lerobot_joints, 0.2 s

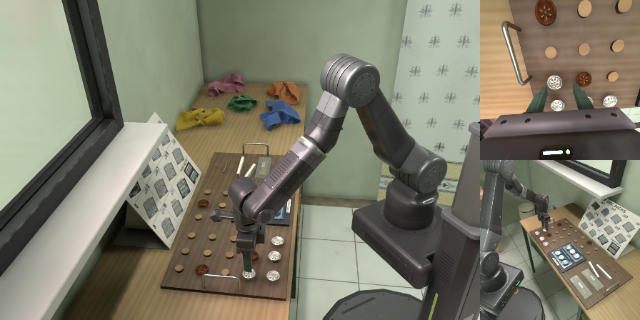R joints -91 47 84 0 50 37, 117 522 66, 0 -1 -100, 81 -58 1, 52. Torso joints 434. Base. Camera -664 884 938, 77 -35 -53, -44 -90 -5
{"j1.pos": -91.0, "j2.pos": 47.0, "j3.pos": 83.7, "j4.pos": -0.2, "j5.pos": 49.6, "j6.pos": 36.6, "grip.pos": 47, "t1.pos": 433.7, "forward.pos": 0.0, "left.pos": 0.0, "turn_left.pos": 0.0}

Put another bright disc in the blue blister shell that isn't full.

{"j1.pos": -91.8, "j2.pos": 48.7, "j3.pos": 82.6, "j4.pos": 0.0, "j5.pos": 48.8, "j6.pos": 37.2, "grip.pos": 47, "t1.pos": 433.7, "forward.pos": 0.1, "left.pos": 0.1, "turn_left.pos": 0.0}
